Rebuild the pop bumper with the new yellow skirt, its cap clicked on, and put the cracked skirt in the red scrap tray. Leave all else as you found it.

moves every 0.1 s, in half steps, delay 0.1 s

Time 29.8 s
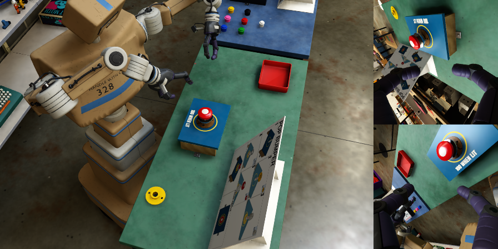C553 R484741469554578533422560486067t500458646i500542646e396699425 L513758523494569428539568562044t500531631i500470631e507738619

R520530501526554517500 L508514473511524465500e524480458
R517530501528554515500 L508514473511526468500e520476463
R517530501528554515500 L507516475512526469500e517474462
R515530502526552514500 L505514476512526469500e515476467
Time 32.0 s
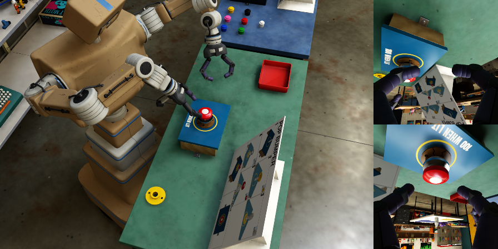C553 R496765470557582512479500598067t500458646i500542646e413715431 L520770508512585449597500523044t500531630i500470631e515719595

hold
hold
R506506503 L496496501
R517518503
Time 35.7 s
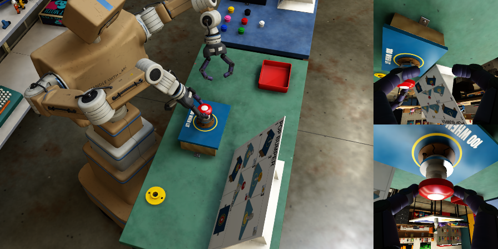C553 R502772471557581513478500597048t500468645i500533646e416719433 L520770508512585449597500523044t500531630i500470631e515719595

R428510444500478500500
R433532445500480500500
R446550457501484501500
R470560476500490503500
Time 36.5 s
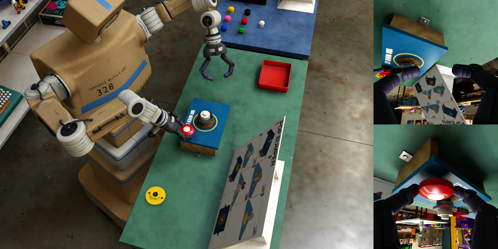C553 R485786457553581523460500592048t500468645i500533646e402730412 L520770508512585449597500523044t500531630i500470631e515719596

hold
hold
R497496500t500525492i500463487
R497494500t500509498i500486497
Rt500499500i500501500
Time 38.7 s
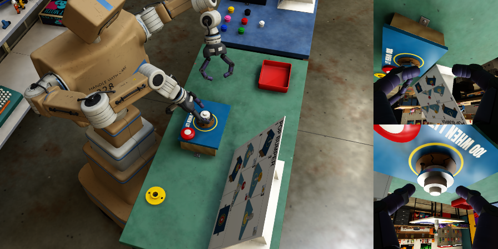C553 R503778472557581513479500598063t500460646i500540646e418723434 L520770508512585449597500523044t500531630i500470631e515719595

hold
hold
hold
Rt500505500i500495500
hold
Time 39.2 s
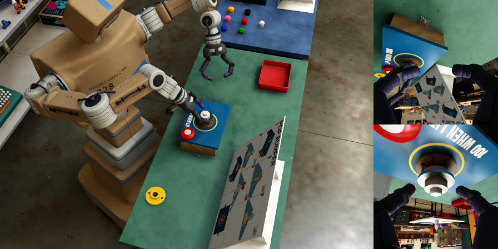C553 R504779472557581513479500598063t500460646i500539646e418723434 L520770508512585449597500523044t500531630i500470631e515719595

Rt500505500i500495500
Rt500505500i500495500
Ri500495500
Rt500504500i500495500
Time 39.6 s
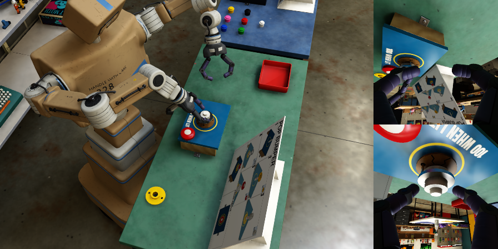C553 R504779472557581513479500598050t500467646i500533646e418723434 L520770508512585449597500523044t500531630i500470631e515719595

Rt500504500i500495500
Rt500504500i500495500
Rt500504500i500495500
Rt500504500i500496500
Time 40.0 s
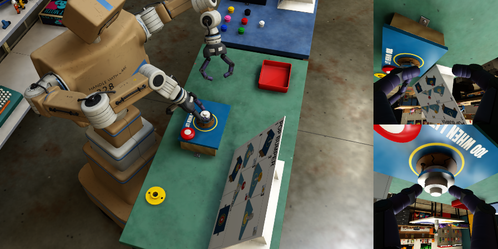C553 R504779472557581513479500598038t500472646i500527646e418723434 L520770508512585449597500523044t500531630i500470631e515719595

Rt500504500i500496500
Rt500501500i500501500
Rt500503499i500494498
Rt500508498i500487496
Rt500511496i500481494
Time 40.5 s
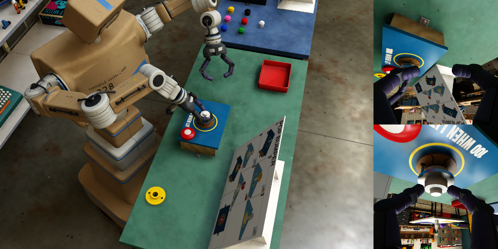C553 R504779472557581513479500598033t500475646i500524646e418723434 L520770508512585449597500523044t500531630i500470631e515719595

Rt500511497i500483495
R497490500t500511497i500483495
R497478500
R497464500
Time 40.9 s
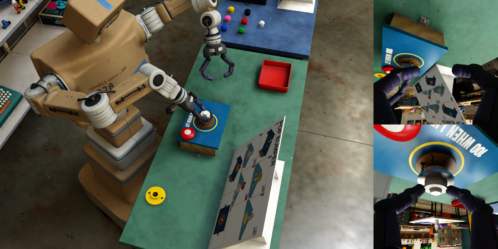C553 R504778472557581513479500598032t500475645i500524646e418723434 L520770508512585449597500523044t500531630i500470631e515719595

R496454501
R496444501
R496438501
R492432486500504500500
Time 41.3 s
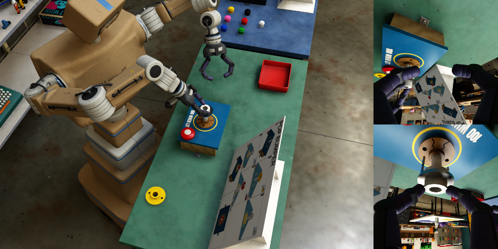C553 R504768472557581513479500598031t500475646i500523646e418718436 L520770508512585449597500523044t500531630i500470631e515719595

R482436460500510500500e475454499
R473448430500516500500e464458479 L493500493
R464466408500520500500e459474459 L486504483
R461482397500522500500e455480454 L474514467
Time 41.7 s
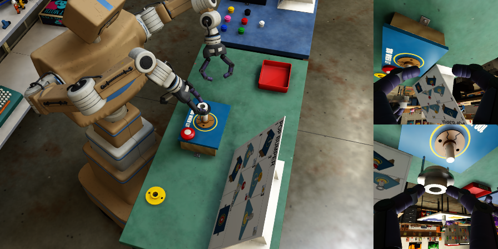C553 R499756459558581507489500599031t500475646i500523646e410708433 L519770506512585449597500523044t500531630i500470631e515718594

R460486392500524500500e453484456 L460524445
R461486397500522500500 L449532430
R461486397499522501500e460492466 L442536420499500499500
R461486394499524501500e459486473 L445538415
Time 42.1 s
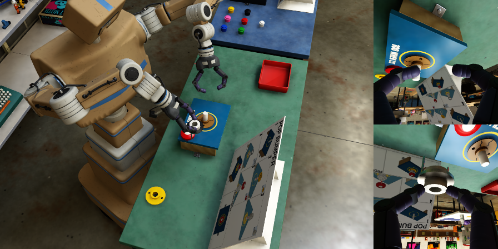C553 R492753435558581497506500600031t500475646i500523646e400705423 L509777492512585449597500523044t500531630i500470631e518716578

R461486394500524500500e461490476 L458536416
R463486398500524500500 L476536421
R464488405500522500500 L494532429
R472488425497518500500 L502528446
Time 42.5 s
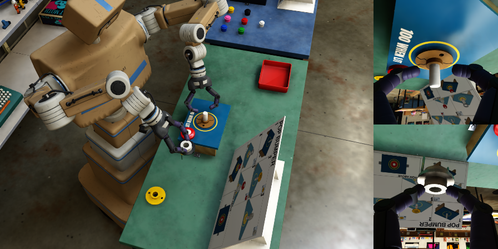C553 R484751413557581487523499597031t500475646i500523646e392704418 L504785475512585449597500523044t500531630i500470631e517718559

R481492450497512500500 L501526472
R488494476 L500518492
R493496493500504500500 L500508500
hold
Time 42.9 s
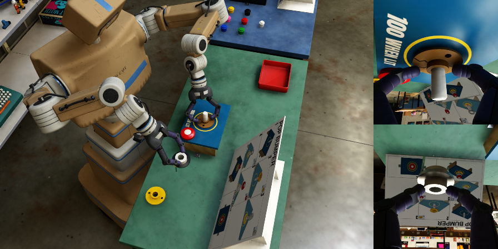C553 R482750406556581483528500596031t500475646i500523646e390704417 L504790471512585449597500523044t500531630i500470630e517721555

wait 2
R499498501
hold
R500498503 Lt500500501
hold
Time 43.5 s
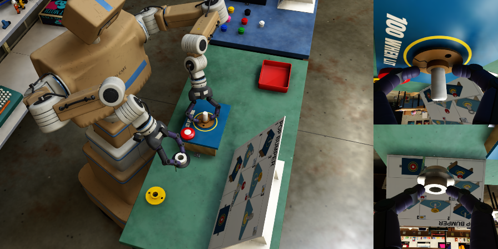C553 R482750406556581483529500596031t500475646i500523646e390704417 L504790471512585449597500523044t500531630i500470630e517721555

hold
hold
L503498503
L506500503
Li500499501
